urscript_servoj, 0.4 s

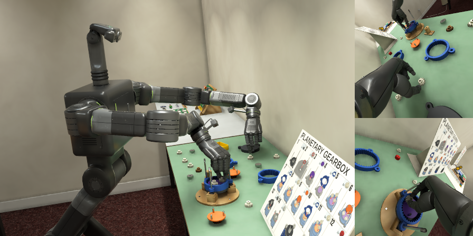R joints 92 20 -105 110 -128 99 -56, 457 -74 78, 3 -4 -100, 84 -54 5, 3, tips 16 32 125, 17 55 126, 7 45 65, -10 42 57, -22 41 52. L joints 73 45 -75 59 118 -78 -86, 535 278 46, 0 -6 -100, 3 100 -6, 20, tips 15 -23 124, 15 -71 125, 6 -43 74, -10 -40 66, -21 -39 59. Torso joints 294. Base. Camera 669 -1317 628, -26 93 -24, 96 24 -12
servoj([1.5996, 0.3488, -1.8334, 1.9147, -2.2407, 1.7339, -0.9745]) # right
rq_move(248) # right
set_thumb([0.016, 0.032, 0.125]) # right
set_index([0.017, 0.055, 0.126]) # right
set_middle([0.007, 0.045, 0.065]) # right
set_ring([-0.010, 0.042, 0.057]) # right
set_little([-0.022, 0.041, 0.052]) # right
servoj([1.2661, 0.7813, -1.3107, 1.0274, 2.0640, -1.3560, -1.4939]) # left
rq_move(203) # left
set_thumb([0.015, -0.023, 0.124]) # left
set_index([0.015, -0.071, 0.125]) # left
set_middle([0.006, -0.043, 0.074]) # left
set_ring([-0.010, -0.040, 0.066]) # left
set_little([-0.021, -0.039, 0.059]) # left
set_torso([0.294])
set_base([0.000, 0.000, 0.0000])

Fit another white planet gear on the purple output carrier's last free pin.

servoj([1.5963, 0.3494, -1.8376, 1.9115, -2.2436, 1.7295, -0.9757]) # right
rq_move(255) # right
set_thumb([0.017, 0.035, 0.124]) # right
set_index([0.017, 0.053, 0.126]) # right
set_little([-0.021, 0.041, 0.053]) # right
servoj([1.2467, 0.7771, -1.3086, 1.0219, 2.0602, -1.3433, -1.5065]) # left
rq_move(221) # left
set_thumb([0.015, -0.028, 0.124]) # left
set_index([0.015, -0.066, 0.125]) # left
set_ring([-0.010, -0.040, 0.065]) # left
set_base([0.000, 0.000, 0.0001])
